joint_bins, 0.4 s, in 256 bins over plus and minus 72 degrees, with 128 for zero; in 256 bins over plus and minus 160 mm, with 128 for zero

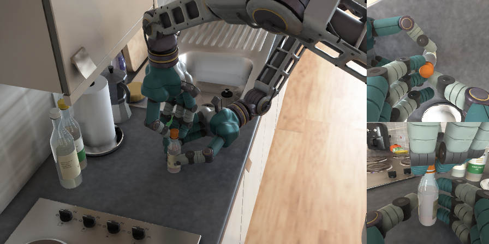R joints 48 76 31 102 83 37 -95, 764 -19 63, 57 81 -13, 82 -58 1, 34, tips 0 -32 231, 37 28 234, 0 31 234, -37 30 235. L joints -8 58 14 74 -36 61 -75, 786 -21 155, -1 0 -100, 39 92 0, 4, tips 0 15 229, 37 -17 235, 0 -17 234, -37 2 228. Torso joints 232. Camera 367 1034 1028, 27 -75 -60, -95 -31 -3

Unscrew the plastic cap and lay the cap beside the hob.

128 128 128 128 128 128 128 24 128 128 128 128 128 128 128 128 128 128 128 128 120 124 112 130 143 123 196 0 128 128 128 128 128 128 128 128 128 128 128 128 128
